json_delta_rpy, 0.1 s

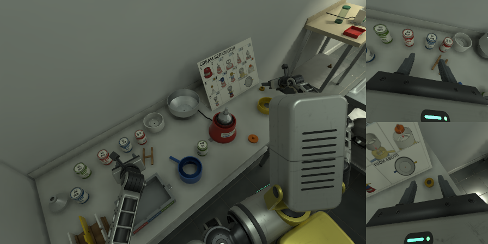R 630 -546 77, 78 -7 -63, -9 -100 0, 55. L 478 386 170, 80 6 -60, 7 -100 0, 60. Base. Camera 22 306 873, 58 -24 -78, -45 -89 -6

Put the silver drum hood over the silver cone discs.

{"left": {"position": {"x": 0.9, "y": 23.6, "z": -2.0}, "rotation": {"roll": 0.0, "pitch": 0.0, "yaw": 2.0}}}
